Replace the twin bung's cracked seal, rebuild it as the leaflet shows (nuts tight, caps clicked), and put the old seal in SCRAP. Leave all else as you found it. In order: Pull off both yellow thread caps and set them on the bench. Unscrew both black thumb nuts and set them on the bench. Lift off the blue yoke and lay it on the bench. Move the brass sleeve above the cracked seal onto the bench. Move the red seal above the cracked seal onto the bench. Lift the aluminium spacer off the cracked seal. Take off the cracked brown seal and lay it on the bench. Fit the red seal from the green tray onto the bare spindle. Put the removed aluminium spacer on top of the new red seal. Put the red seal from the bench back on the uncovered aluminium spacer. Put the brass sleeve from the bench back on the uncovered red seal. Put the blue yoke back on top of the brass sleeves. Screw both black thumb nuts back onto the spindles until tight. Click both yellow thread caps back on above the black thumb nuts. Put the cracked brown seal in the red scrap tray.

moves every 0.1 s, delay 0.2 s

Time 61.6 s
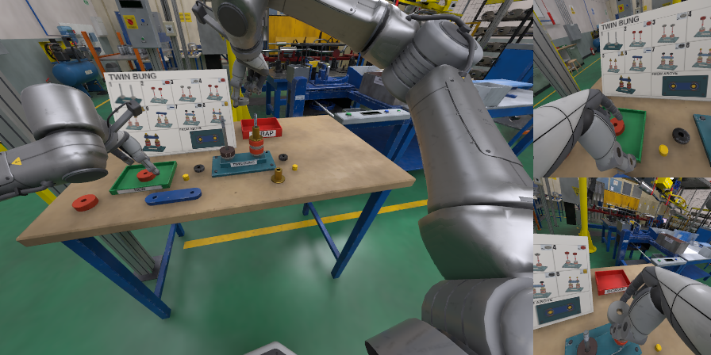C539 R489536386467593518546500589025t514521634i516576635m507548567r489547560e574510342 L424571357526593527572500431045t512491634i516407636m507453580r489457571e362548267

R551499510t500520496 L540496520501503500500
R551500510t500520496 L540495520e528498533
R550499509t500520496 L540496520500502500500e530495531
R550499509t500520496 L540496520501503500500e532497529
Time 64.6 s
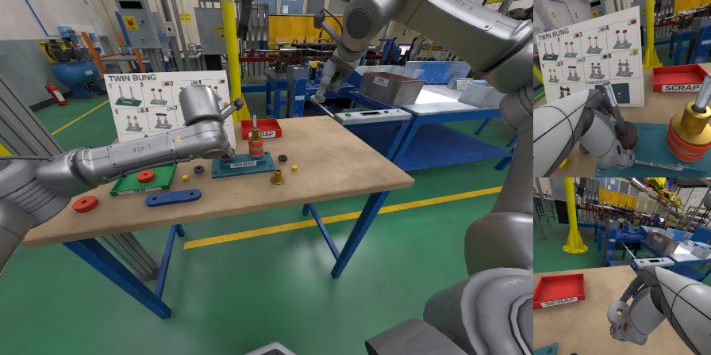C539 R544537398467593518546500589025t514521634i516576635m507548567r489547560e619518322 L470576382529593524564500423034t513485634i516417636m507453580r489457571e398552304

Rt498520495 L500499498t501497500i500506500
Rt498520495 Lt501496500i500501500
Rt498520496 Lt501496500
Rt497520496 Li500507499
Rt497520496 Lt500490498i501515497m500500497r500500498
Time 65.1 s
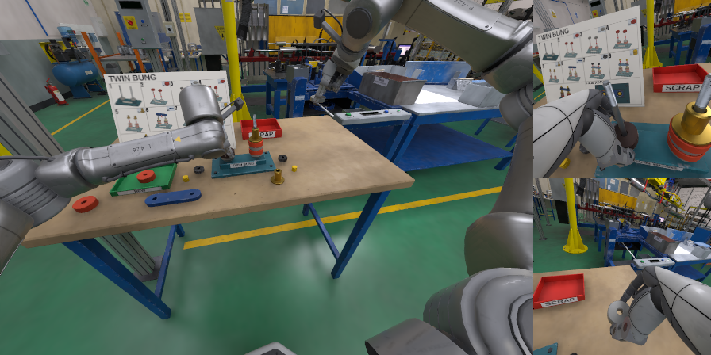C539 R544537399467593518546500589025t514521634i516576635m507548567r489547560e619518322 L470576382529593524564500423030t513482634i516419636m507453580r489457571e398552304

Rt497520496 Lt501483497i502523495r500500497
Rt497520496i503481495 Lt501481496i503523494m500500496r500500497
Rt497520496 L500492498t501480496i503523494m500500497r500500497e500494501
Rt497520495 L500482498t501480496m500500497r500500497e502488501
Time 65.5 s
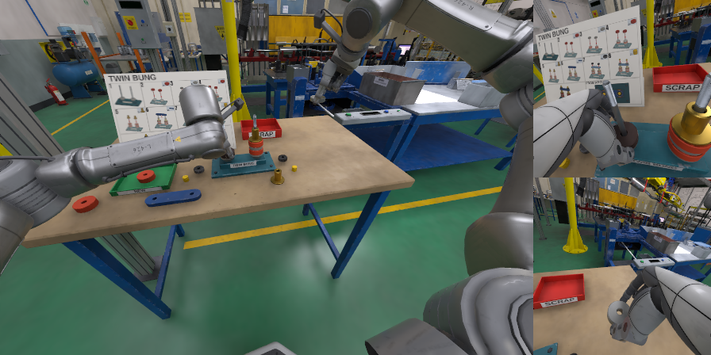C539 R544537398467593518546500589025t514520634i516576635m507548567r489547560e619518322 L470576382529593524564500423027t513481634i516422636m507453577r489457569e398552304

Rt497520496 L500470498t501480496m500500497r500500497e505482502
Rt497520496 L500461498t501481496m500500497r500499497e506476502
Rt497520496 L500457498t501481496m500500497r500499497
Rt497520496 L499454498t501481496m500500497r500499497
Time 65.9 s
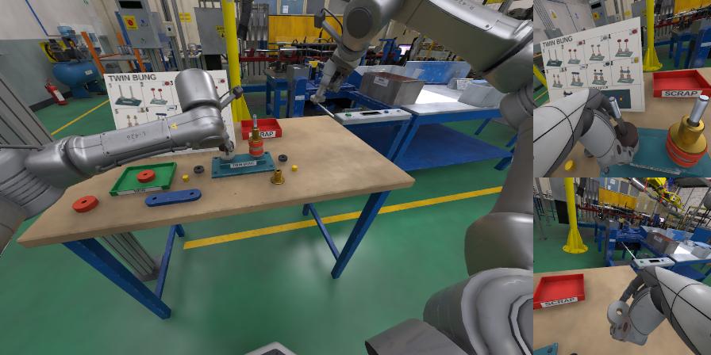C539 R544537398467593518546500589025t514521634i517576635m507548567r489547560e619518322 L470567382529593524564500423026t514480634i516422636m507453574r489457565e399547304

Rt497520496 L499455499t501481496m500500497r500499497
Rt497520496 L500455498t501481496m500499497
Rt497520496 L501460493500499500500t501481496r500499498
Rt497520496 L504467484500498500500t501481496r500498499e505475497
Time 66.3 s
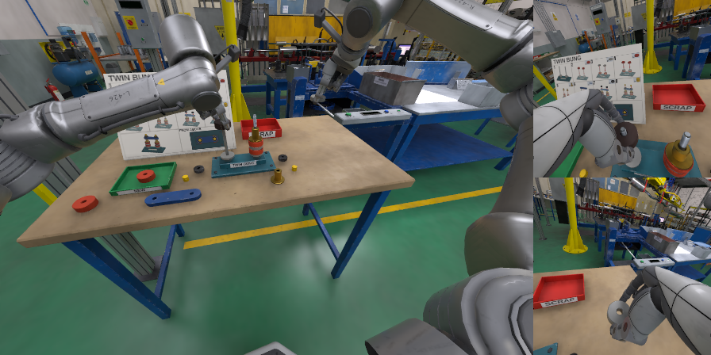C539 R544537398467593518546500589025t514521634i517576635m507548567r489547560e619518322 L470549382529593524564500423026t514480634i516422636m507453570r489455562e401536304

Rt497520496 L509482473501497500500t501481496m500499499e498471491
Rt497520496 L512505464500495500500t501480496e493473488
Rt497520496 L514524465500495500500t501480496e496480491
Rt497520496 L516536472499495500500t501480496e502491498
